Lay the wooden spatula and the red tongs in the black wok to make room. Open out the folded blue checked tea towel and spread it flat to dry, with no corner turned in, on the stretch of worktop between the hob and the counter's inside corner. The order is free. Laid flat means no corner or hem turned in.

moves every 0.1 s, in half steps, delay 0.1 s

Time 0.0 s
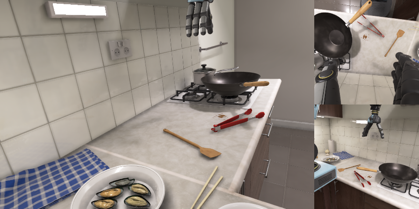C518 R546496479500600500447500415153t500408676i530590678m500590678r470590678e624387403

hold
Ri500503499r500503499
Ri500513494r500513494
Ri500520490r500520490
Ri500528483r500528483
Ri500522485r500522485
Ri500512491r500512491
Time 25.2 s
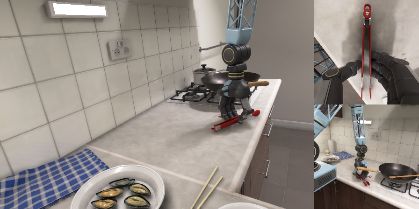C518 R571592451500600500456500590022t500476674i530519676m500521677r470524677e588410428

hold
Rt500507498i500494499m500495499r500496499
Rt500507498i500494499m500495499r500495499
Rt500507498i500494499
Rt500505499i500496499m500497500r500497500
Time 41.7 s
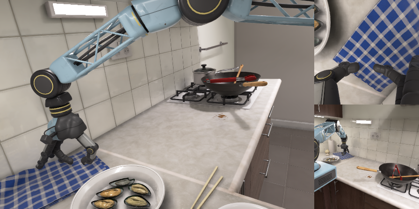C518 R417588390502600499402503521035t500470658i530623659m500527660r470625657e524480383

hold
hold
hold
R506512490502498499500
R511524483
R510528485500498500500
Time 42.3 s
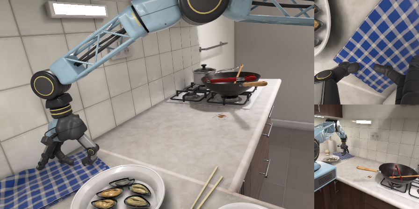C518 R418590389503600500402503520035t500470658i530623659m500527660r470625657e524480383

R505524493
R504514498
R502506499
hold
hold
R500502500
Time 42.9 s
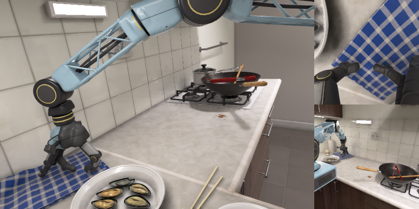C518 R419594387503600500402503520035t500470658i530623659m500527660r470625657e524480382

R500504500
R500506500
R500506500
R500506500
R500506500
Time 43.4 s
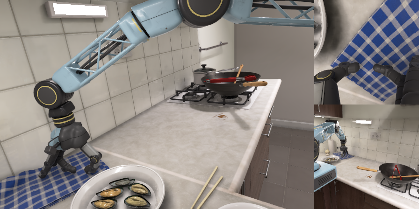C518 R419596387503600499402503520035t500470658i530623659m500527660r470625657e524481382

R500506500
R500506500
R502506499i500504496
R502508499
R500510500i500505495
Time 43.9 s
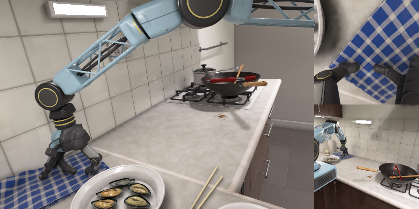C518 R419597387502600500402502520034t500470658i530623659m500527660r470625657e524482382

R500500500500500500500t500500499i500505495
Ri500505495
Ri500504496
Ri500502498
Ri500501499
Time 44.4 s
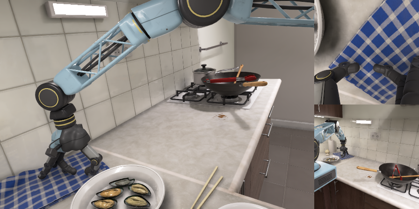C518 R419597387502600500402502520034t500470658i530625657m500527660r470625657e524481382

hold
R506500506501498497500i500501499
R517502523m500501500
R530504543500496500500
R544504561500496500500m500501501
R550502573499496498500
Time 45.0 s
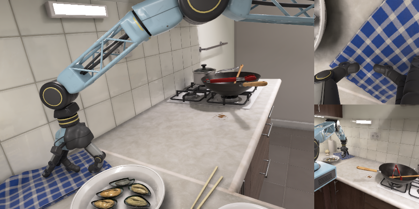C518 R422597391502600500402502518034t500470657i530625657m500527659r470625657e525478384

R554502575499494498500t500500501i500502498
R555502577501494497500m500501501
R555502577501496497500
R552504576499496498500i500502497
R553504578499496498500i500502497
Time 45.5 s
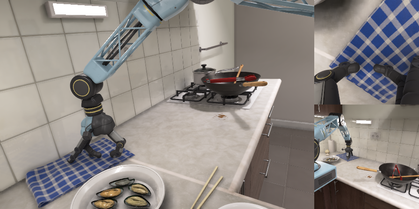C518 R436597411502600500401502513034t500470658i530624657m500528660r470625657e530464395

R555502577501494497500i500503496m500501502
R555502577501494497500i500505494
R555504577501496497500i500505494
R558504578501496497500i500505493
R560504574501494497500i500506492
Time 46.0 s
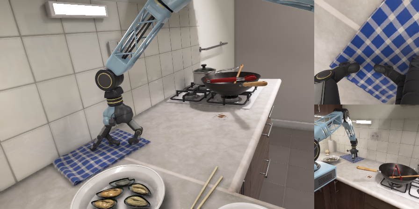C518 R451597431502600500400502508034t500470658i530624658m500528660r470625657e537456408

R562504569499494498500i500507491
R564502565499496498500i500506493
R570502563501496497500i500503497
R574502558501494497500i500501499
R577502554501494497500i500501499
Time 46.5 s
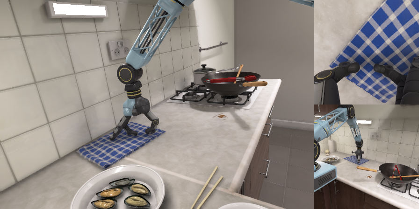C518 R468597449502600500400502503035t500470658i530626656m500528660r470625657e545449419

R580504548499494498500i500501499m500500501
R582502543499494498500i500501499
R586502538501494497500
R589502534501494497500
R588502528
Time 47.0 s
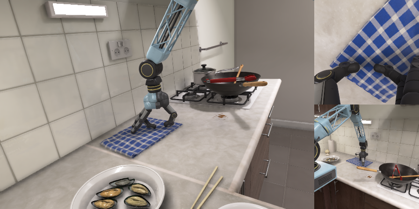C518 R489597461502600501400502496035t500470658i530624657m500528660r470625657e555440428

R590502524499496498500
R591502522499494498500m500499500
R591502522501494497500
R590502520501494497500
R590500520499494498500m500499500
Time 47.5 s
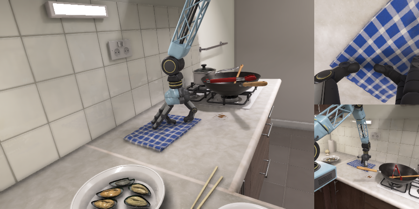C518 R513597468502600501400502491035t500470658i530624657m500528660r470625657e567431434

R591500522499494498500
R591502522
R587502519501496497500m500499500
R587500519501494497500
R582500517499494498500
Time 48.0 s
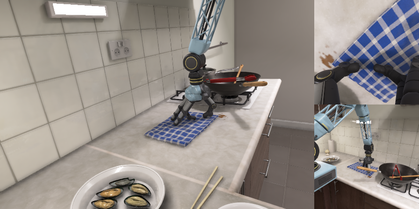C518 R537597473502600501401503486035t500470658i530625657m500528660r470625657e579425441

R565502515499496498500i500502498
R544502510
Ri500502497
R505500502
R500502500i500502497
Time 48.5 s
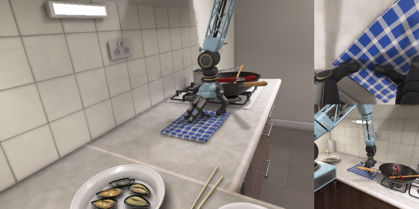C518 R552597476503600501401503483034t500470658i530625657m500527660r470625657e587422445

Ri500504495
R500496500i500504494
R500480500i500505494
R506466499504508498500i500505494
R519466497511528499500i500504496
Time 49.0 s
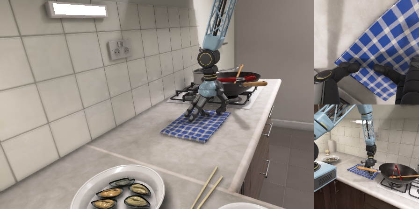C518 R553594476503600501401503484034t500470658i530624658m500527660r470625657e588421444

R529476496516546500500i500503497m500501500
R534486495519556501500
R537494496519558501500i500503498
R536498495519558501500
R536500495518554500500i500501499
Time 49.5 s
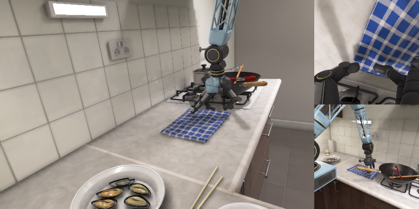C518 R561589475506599514405501530035t500470658i530625657m500528660r470625657e581415428

R532500496517548498500
R522500499512538498500i500499501
R511502499506520499500
R504502500
R503500501502500499500
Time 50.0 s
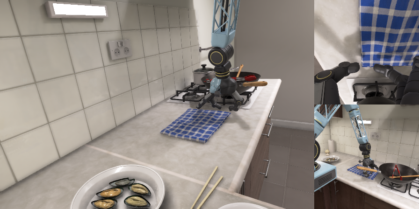C518 R568589475512597521420497560035t500470658i530624657m500528660r470625657e571416416

R500500500
hold
hold
hold
R499500498
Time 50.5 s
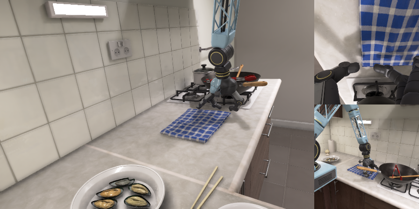C518 R568590475512597522420497560035t500470658i530624657m500528660r470625657e570416415

R499502498
hold
hold
hold
R506510506500502500500
R511522512500506500500
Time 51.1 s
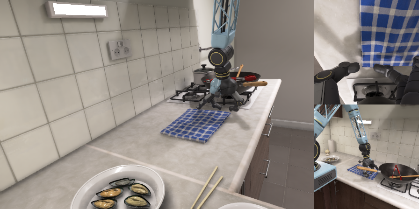C518 R568590475512597522420497560035t500470658i530624657m500528660r470625657e569417415

R508528511
R506524506498502501500
R504514503
hold
hold
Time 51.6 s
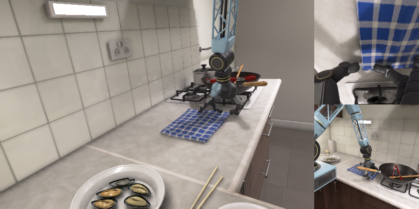C518 R569595477512597521422497562035t500470658i530624657m500528660r470625657e568421420

hold
hold
R500504500
R500506500
R500506500
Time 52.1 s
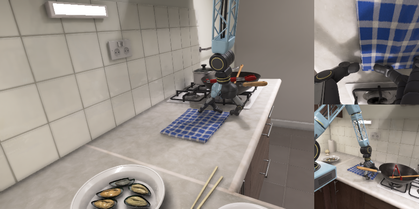C518 R569596477512597520422497562035t500470658i530624657m500528660r470625657e568421420

R500506500
R500506500
R500508500
R500500500
Rm500500501
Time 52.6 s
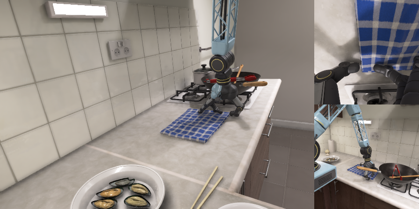C518 R569597477512597521422496562034t500470658i530625657m500528659r470625657e567422421

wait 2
Rm500500501
hold
R502500499t500502500m500498501
R502498499t500505499m500495500
Rt500505500
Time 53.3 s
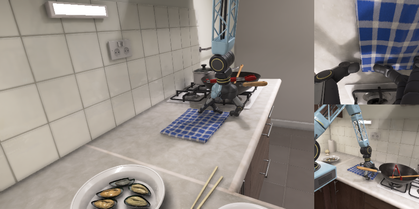C518 R569597477512597521422497562033t500471658i530625657m500527660r470625657e567422421

R500498500m500495500
Rt500503500m500495500
Rt500503500m500495500
Rt500503500m500495500
R499496498t500504500m500495500
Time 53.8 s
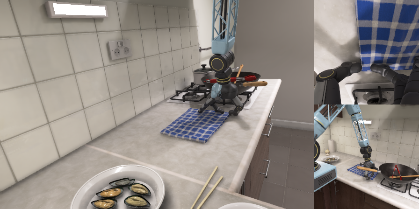C518 R569596477512597521422497562020t500476658i530625657m500519660r470625657e567422421

R496482497t500504500m500495500
R489468497t500504499m500495500
R477462492t500504499m500495500
R466462487t500504499m500495500
R466468487t500504500m500495500
